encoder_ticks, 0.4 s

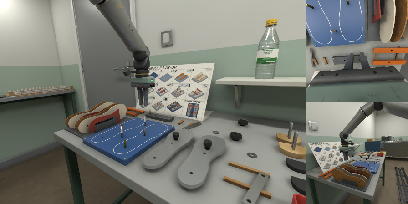R joints 2 53 8 76 -8 52 8, 668 32 74, 0 0 -100, 0 100 0, 20. Torso joints 515. Base. Camera 171 -399 222, 78 59 -22, 59 -80 -3
2067,2646,2135,2914,1960,2641,2136,20,515,0,0,2048

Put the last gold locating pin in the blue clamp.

2050,2792,2130,2700,1959,2703,2126,20,515,0,0,2048
